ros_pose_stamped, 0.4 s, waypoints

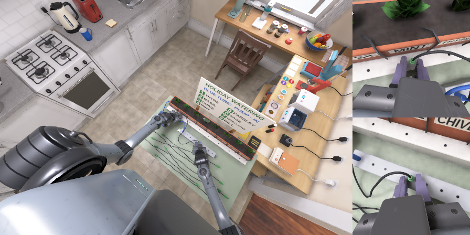R 383 -48 937, 52 30 -80, 50 -87 0, 21. L 482 203 941, 58 -21 -79, -35 -94 -1, 21. Base. Camera 202 31 1891, 25 19 -95, 60 -80 0
right_pose: {position: {x: 0.3829, y: -0.0481, z: 0.9368}, orientation: {x: -0.916, y: -0.244, z: -0.308, w: 0.081}}
right_gripper: {position: 0.0212}
left_pose: {position: {x: 0.4818, y: 0.2026, z: 0.9414}, orientation: {x: 0.930, y: -0.171, z: 0.321, w: 0.055}}
left_gripper: {position: 0.0213}
base: {forward: 0.0000, left: 0.0000, turn_left: 0.000}

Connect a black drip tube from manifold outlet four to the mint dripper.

right_pose: {position: {x: 0.3634, y: -0.0586, z: 0.9936}, orientation: {x: -0.920, y: -0.330, z: -0.213, w: 0.016}}
left_pose: {position: {x: 0.4466, y: 0.1951, z: 1.0552}, orientation: {x: 0.937, y: -0.267, z: 0.227, w: -0.004}}
base: {forward: 0.0000, left: 0.0001, turn_left: 0.000}
